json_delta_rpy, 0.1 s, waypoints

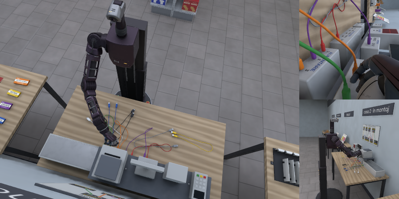R 621 52 965, 72 2 -70, -3 100 0, 19, tips 14 17 90, 14 61 92, 6 36 61, -8 34 53, -18 33 48. Base. Camera 806 290 2210, -43 -4 -90, -22 97 6

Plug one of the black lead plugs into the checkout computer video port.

{"arm": {"position": {"x": -0.5, "y": 0.2, "z": 0.2}, "rotation": {"roll": -0.2, "pitch": 0.1, "yaw": -0.3}, "thumb": {"thumb_x": -0.1, "thumb_y": 0.3, "thumb_z": -0.1}, "index": {"index_x": -0.3, "index_y": -0.1, "index_z": 0.1}, "middle": {"middle_x": 0.0, "middle_y": 0.6, "middle_z": 1.5}, "ring": {"ring_x": 0.0, "ring_y": -0.1, "ring_z": 2.0}, "little": {"little_x": -0.5, "little_y": -0.6, "little_z": 1.3}}, "base": {"forward": -0.3, "left": -0.6, "turn_left": 0.0}}
